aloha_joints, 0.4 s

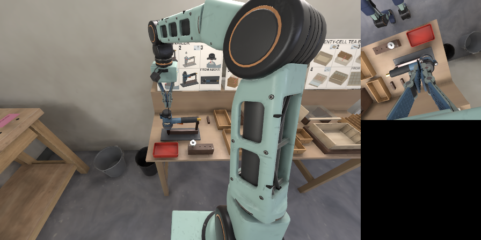R joints 0 24 32 82 -13 79 35, 494 203 1104, -1 -1 -100, 3 100 -1, 3. Torso joints 332. Base. Camera 2 136 1472, 72 1 -70, 2 -100 0
[-0.009, 0.414, 0.567, 1.432, -0.225, 1.372, 0.617, 0.02, 0.332, 0.000, 0.000, 0.000]

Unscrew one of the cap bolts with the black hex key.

[0.130, 0.456, 0.765, 1.435, -0.317, 1.383, -0.288, 0.00, 0.332, 0.000, 0.000, 0.000]
